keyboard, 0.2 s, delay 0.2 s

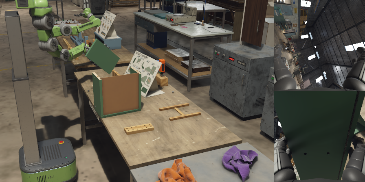R -278 682 2352, 67 4 -75, -52 74 -42, 126, tips 18 -85 139, 18 86 138, -18 86 138, -18 -86 139. L -529 371 2927, -66 -52 54, 48 -85 -24, 126, tips 19 99 128, 18 -99 131, -18 -100 131, -18 100 130. Base. Camera 988, 0 39 92, 100 0 0

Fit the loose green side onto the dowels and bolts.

R> a4 r22 w2 k6 q1 l6 L> d33 r8 s33 i7 q2 j11
